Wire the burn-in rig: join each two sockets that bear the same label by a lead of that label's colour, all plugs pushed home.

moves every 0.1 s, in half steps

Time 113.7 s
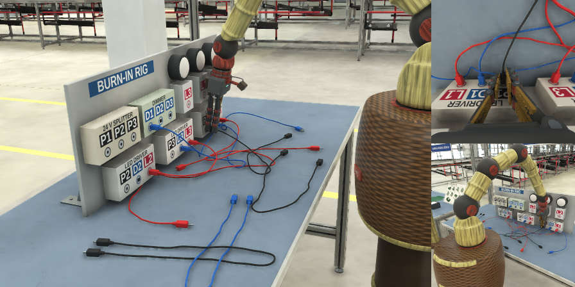C520 R495624641482598507463500407014e561474598

hold
hold
hold
R502496498500500500516
hold
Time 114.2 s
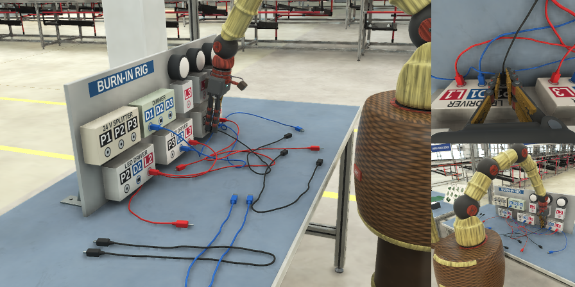C520 R495624641482598506463499407014e561474598

R502498498502502502500
hold
hold
hold
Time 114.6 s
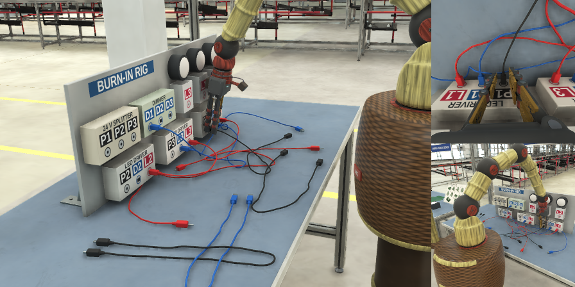C520 R495624641481598507463500407030e562474598

hold
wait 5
R505496497
R508486494500498500500
R513474489500496500500
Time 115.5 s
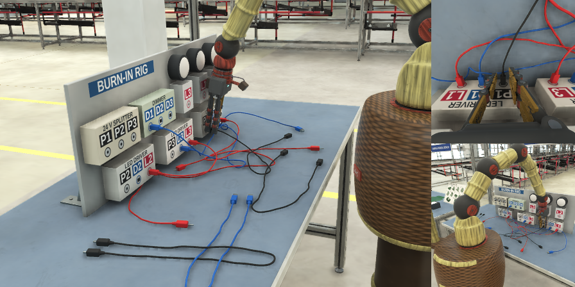C520 R495623641481598507463500407030e562473598

R515458471500486500500
R518448447500474500500
R515448417500456500500
R509456395500442500500
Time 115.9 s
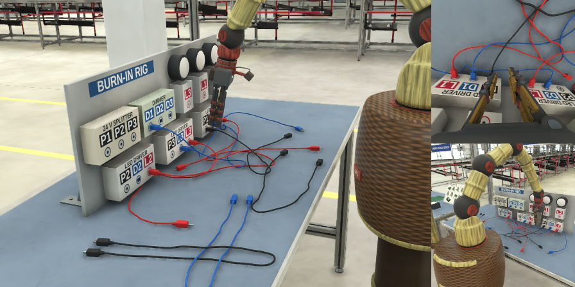C520 R498614628480598503485500401030e567465592

R506468384500432500500
R500472383500430500500
R500474381500428498500
R500472381500428500500
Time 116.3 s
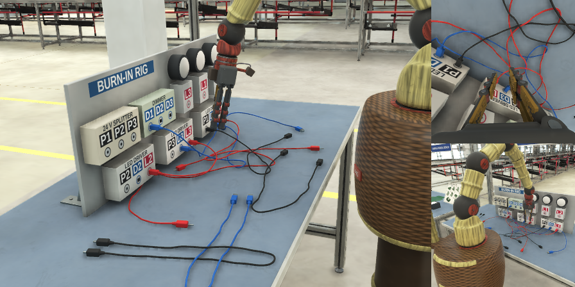C520 R498609605481598494534501406030e569458581

R503472380498428500500
R503472380498430500500
R501472379498428500500
R501476379498428500500
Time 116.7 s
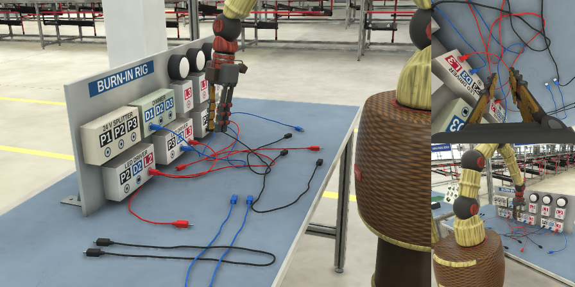C520 R498604581486598486575501434030e570454570

R496480380498428500500
R493484384500428500500
R489492387500428500500
R484498388498428500500
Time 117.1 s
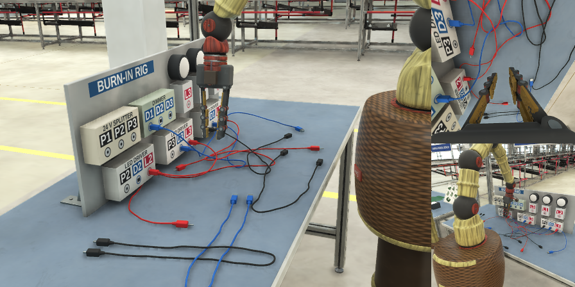C520 R496602557495598482598501479030e568453559

R480508389498428500500
R475514392498428500500
R473516393498430500500
R472516395498430500500
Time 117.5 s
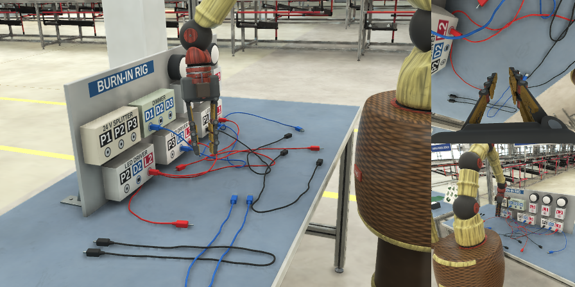C520 R491605535506598481596500529030e560459548

R474516396500430500500
R474518396500428500500
R474518396498430502500
R474518398498430502500
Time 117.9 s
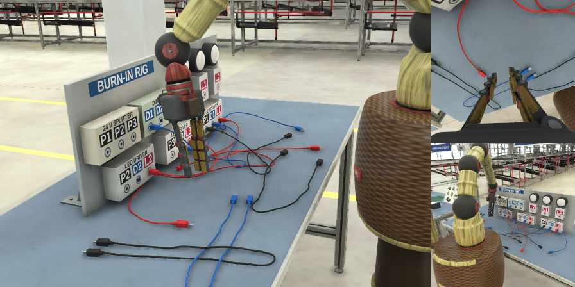C520 R485609513515598487569499572030e552467535

R474518404498434500500
R477518411498438500500
R480524424498448502500
R485526439500458502500
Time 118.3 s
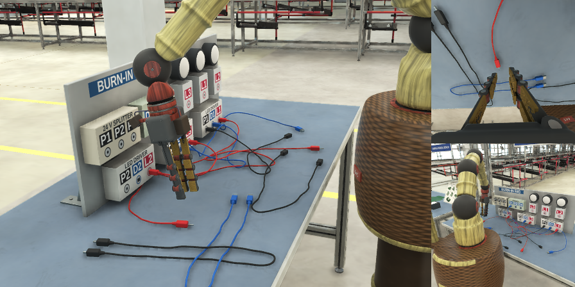C520 R480614496519598494534499594030e546477523

R492524463500472502500
R496520483498486502500
R500514498
R502506502
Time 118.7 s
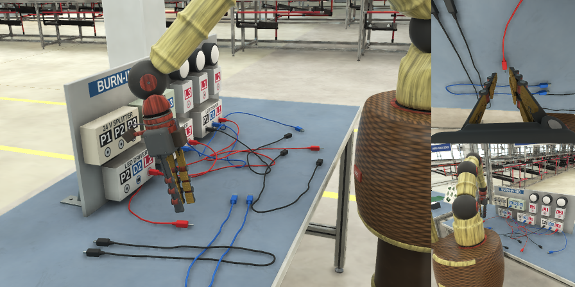C520 R479619492520598495525500597030e544483518

R502498500500500500500
hold
hold
hold
hold
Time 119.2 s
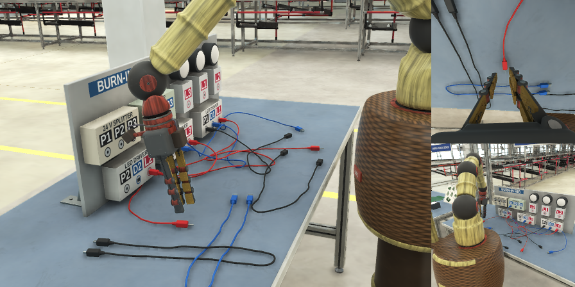C520 R479619492520598495525499597030e543483518

hold
R501496504
R503496507
hold
hold
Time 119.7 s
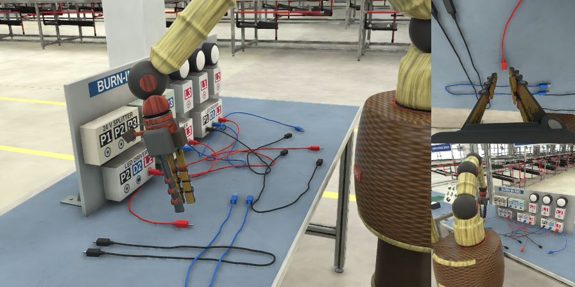C520 R479619492520598495525499597030e544483519

hold
R492508506500496502500
R483522511500492502500
R481536512498490500500
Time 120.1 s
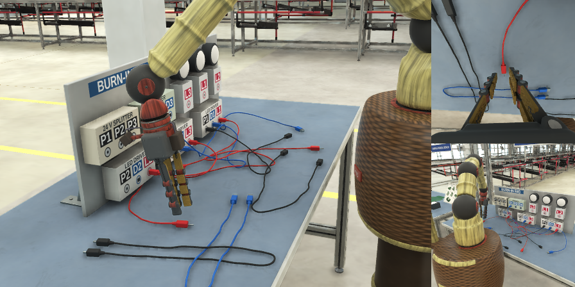C520 R477622493520598496521500598030e542485519

R483540513498490500500
R490536508
R499528504
R504518501
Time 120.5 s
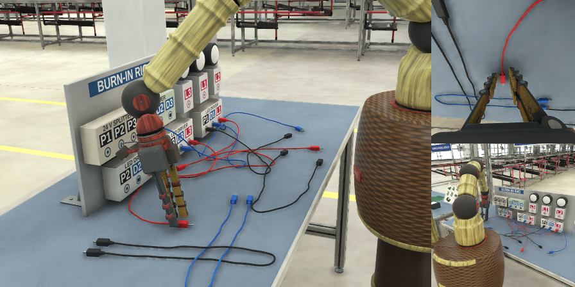C520 R475630494520598496518500598030e539492519

R504510501
R502504502
hold
hold
R502500502500500500470
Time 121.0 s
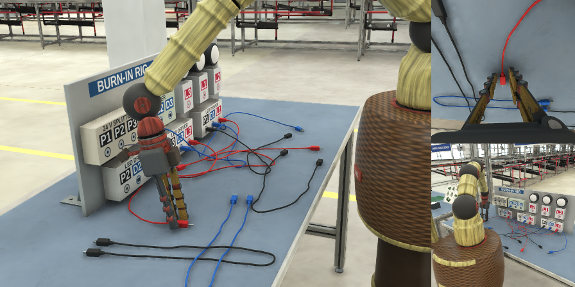C520 R475631494520598496518500598030e538493519

hold
hold
hold
hold
hold
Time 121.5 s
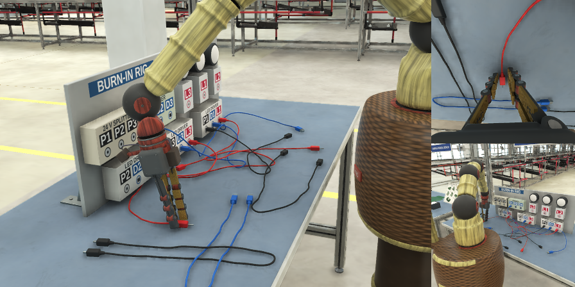C520 R475631495520598496518500598020e538494519

hold
hold
hold
hold
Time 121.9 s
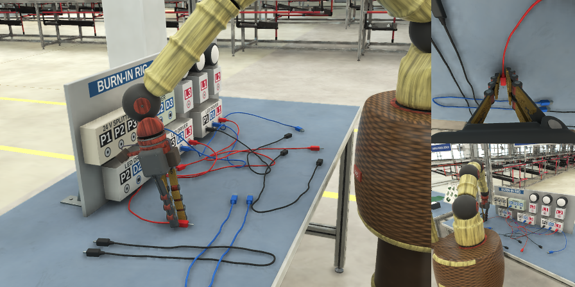C520 R475631494520598496518500598014e538494519

R504496501
hold
hold
hold
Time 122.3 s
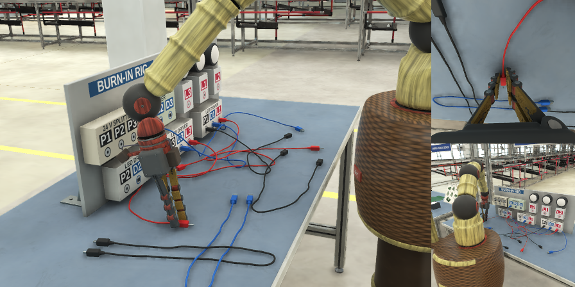C520 R475631494520598496518500598014e538493519

R505470505500502500500
R510444510500508500500
R525428526500526500500
R542434542500544500500
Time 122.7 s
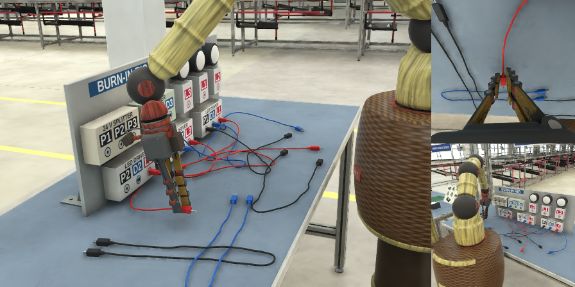C520 R478621497519598494530500596014e542485521

R550450559500560500500
R550464569500568498500
R544476576498572498500
R534476577498574498500
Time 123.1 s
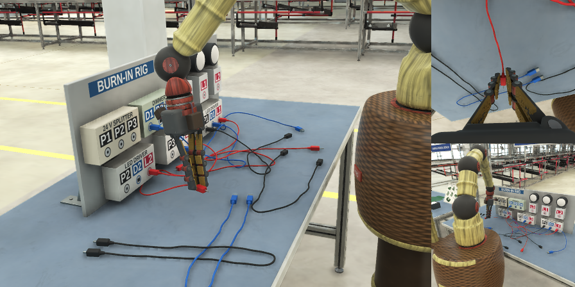C520 R487615511514598485571501571014e550472531

R527474580500574500500
R526476584500572498500
R522474585500572500500
R519476586500572498500
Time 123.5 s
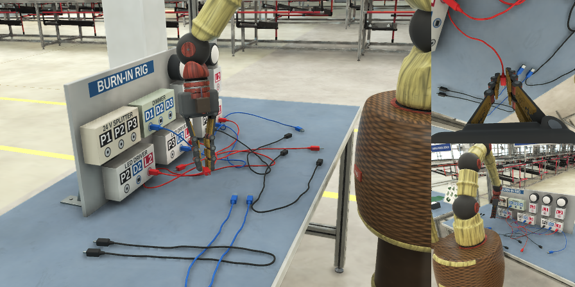C520 R492610528505598480597501526014e557463542

R518474586502572500500
R518474586502572498500
R519474586500572500500
R519476586500572500500
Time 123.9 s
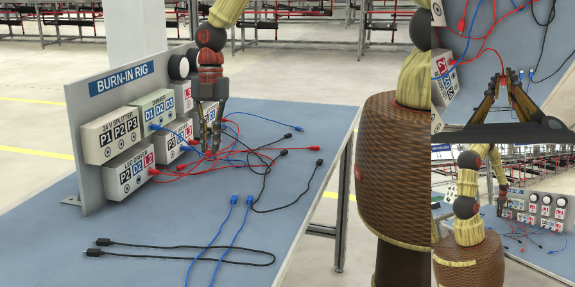C520 R495605546494598480597500475014e564456552

R519476586500572500500
R518476586502572498500
R518476586502572498500
R518476586500572498500
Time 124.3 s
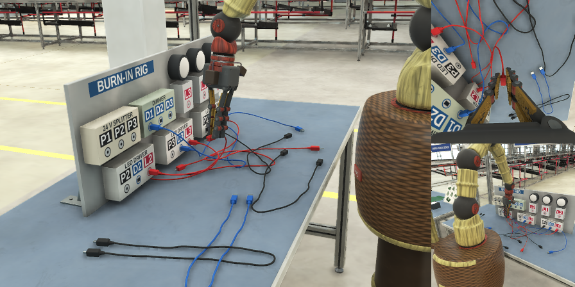C520 R498601563486598485571500430014e571451559

R519476586500572500500
R517474588502572500500
R513474589502572500500
R506474590502572498500
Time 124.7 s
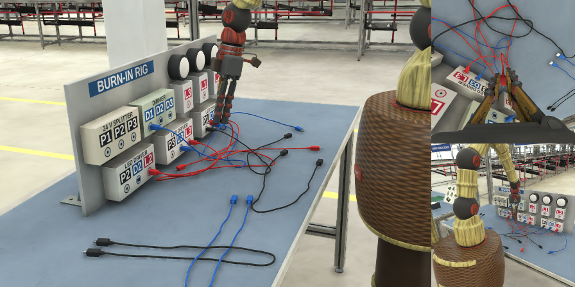C520 R501597579480598493534500406014e577447564

R502476593500574498500
R493476595500572500500
R483480595502566500500
R474484586502558500500
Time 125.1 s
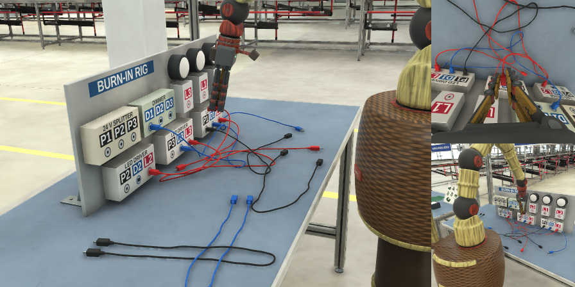C520 R499593601480598504479499402014e578447569

R469492567502542498500
R468500544502526500500
R472502522502512500500
R477500511
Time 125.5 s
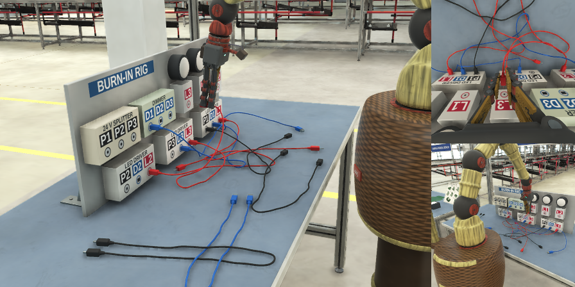C520 R493593609482598507463500407014e574450573

R483494504
R487494503
R491496502
R496498501
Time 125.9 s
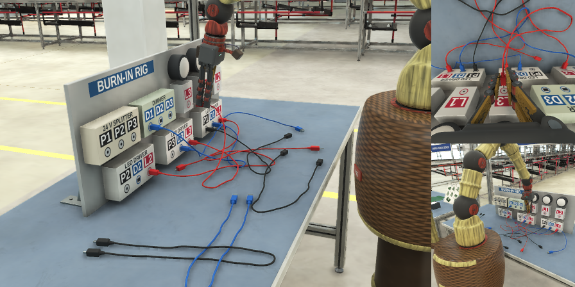C520 R490593610481598507463500407014e572451574

R498496502
R498496500
hold
hold
hold
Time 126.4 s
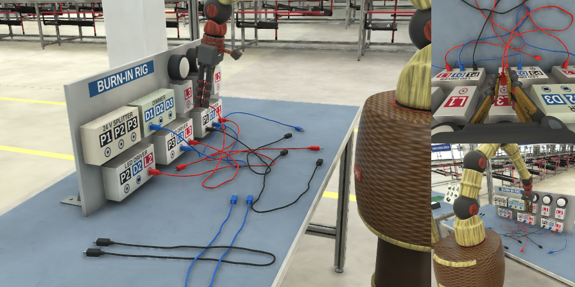C520 R489593611481598507463500407014e571452574

hold
hold
R503496497
R501496494
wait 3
R500496498
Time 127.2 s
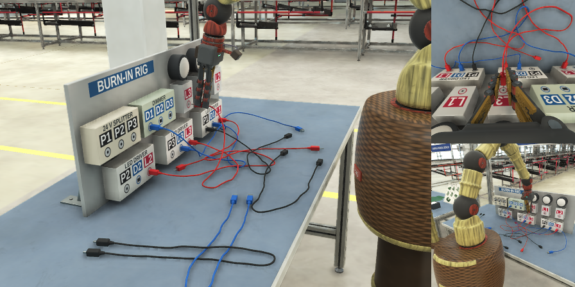C520 R489593610481598507463500407014e571452574

R496496499
R492496500
R491496502
R491496502
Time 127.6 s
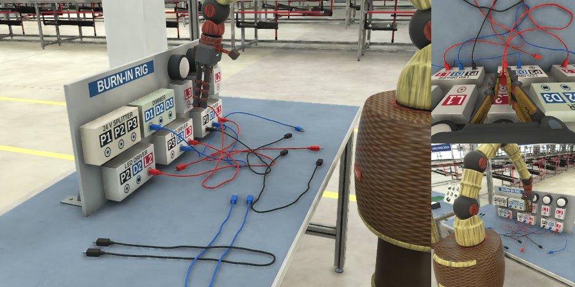C520 R487593610481598507463500407014e570453574

R491496502
R491496502
R487496503
R485494503
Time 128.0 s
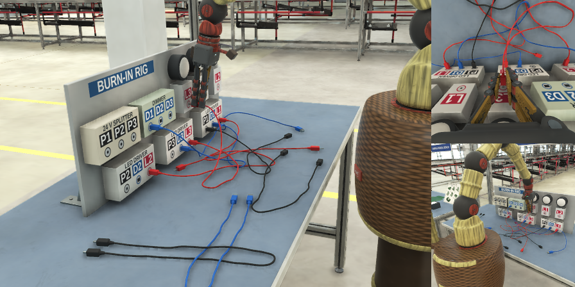C520 R486593611482598507463500407014e569454575

R485494503502498502500
R485494505
R483494504501498504500
R478494505503500507500
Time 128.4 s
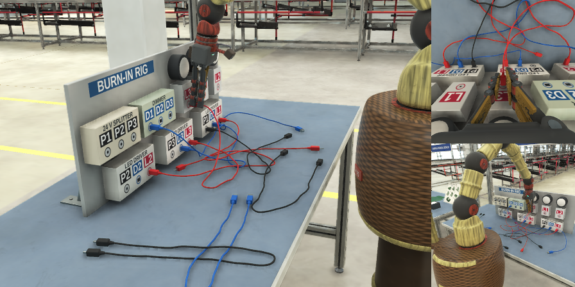C520 R485593612483598507463500407014e568455575

R476492507
R472492508
R474492508502498509500
R472490508
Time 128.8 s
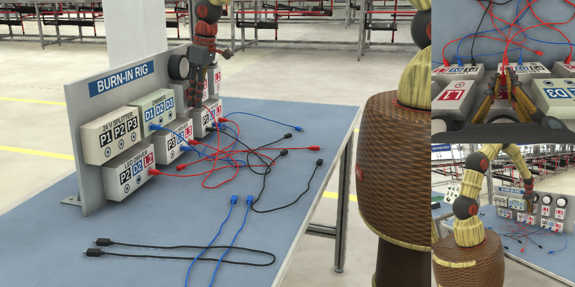C520 R483594613482598508463501407014e567456576

R471488510
R467488509502500509500
R462488512504500511500
R458488513
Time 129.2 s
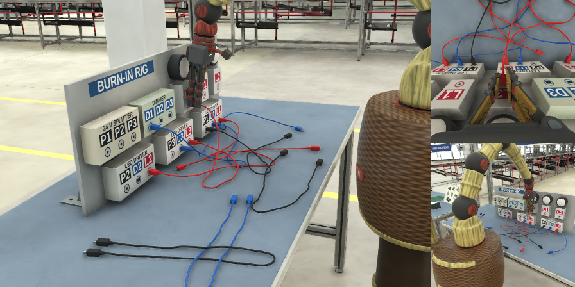C520 R483594613482598507463500407014e566457576

R498500502500500500500
hold
hold
hold
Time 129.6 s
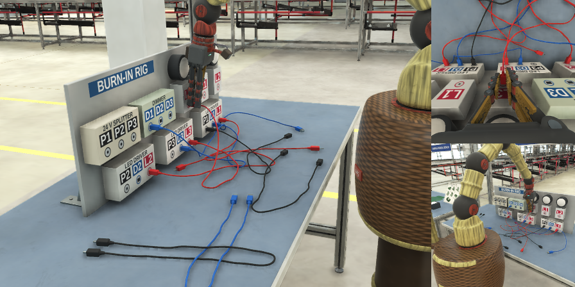C520 R483594613484598507464501407014e566456576

hold
hold
R498500500500500502516
hold
R500500500
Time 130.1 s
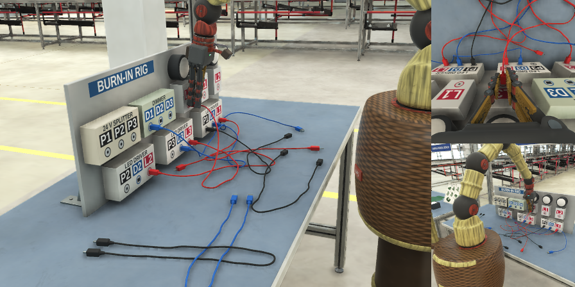C520 R483594613483598507464500407014e567456576

R500500498
hold
R502498498
hold
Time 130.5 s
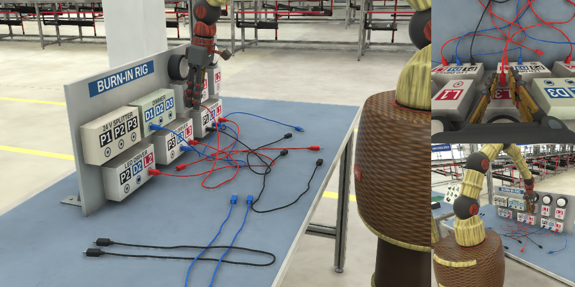C520 R482594613483598507464500407030e567456576

R507492497
R510482494
R515468489
R526448477502496500500
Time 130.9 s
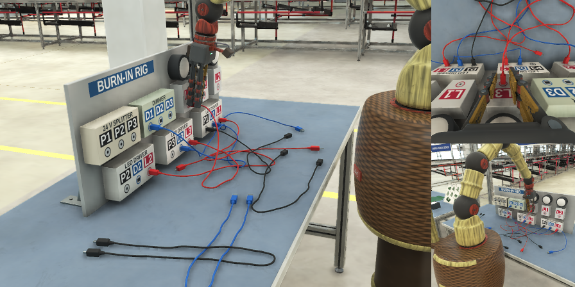C520 R484592612483598507464500407030e569454575

R534438460502490500500
R529450433500474500500
R516480411500460500500
R489528411500448500500
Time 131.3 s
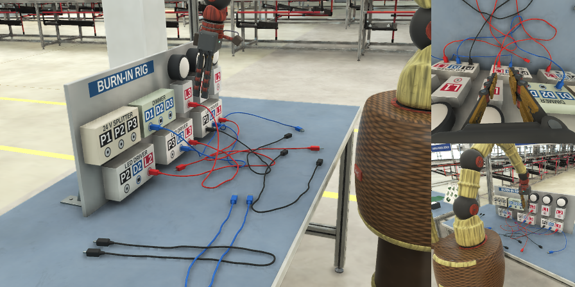C520 R489583600481598505480501402030e577446568

R464566424500442500500
R451590436498442500500
R447592443498444502500
R454586449497448503500
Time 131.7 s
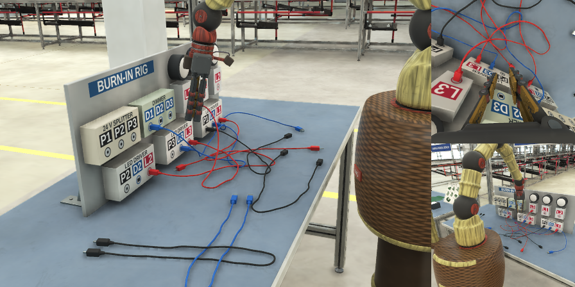C520 R480599586481598497519501402030e565456567

R462580452499454504500
R470568462499464504500
R479560473500474502500
R487544485500484502500
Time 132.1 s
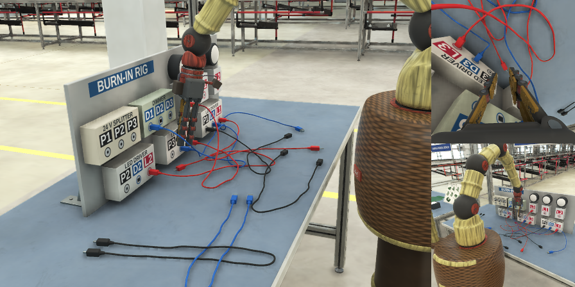C520 R474612579481598491543500410030e555467567

R493528494500492502500
R498512500
R502504500
hold
